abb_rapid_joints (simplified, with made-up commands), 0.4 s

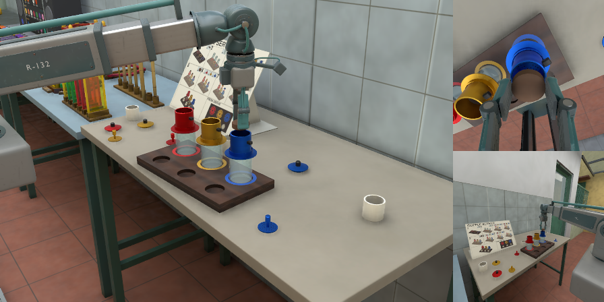R joints 24 98 76 76 0 -98 1, 603 -250 181, 0 0 -100, -43 -90 0, 41. Torso joints 637. Base. Camera -68 -1116 585, 54 74 -41, 81 -59 -2
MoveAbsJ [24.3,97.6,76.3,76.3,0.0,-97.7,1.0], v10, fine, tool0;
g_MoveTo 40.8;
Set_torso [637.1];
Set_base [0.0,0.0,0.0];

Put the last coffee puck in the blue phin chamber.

MoveAbsJ [24.3,96.4,75.4,75.4,0.0,-96.5,1.0], v30, fine, tool0;
g_MoveTo 37.1;
Set_base [0.0,0.1,0.0];
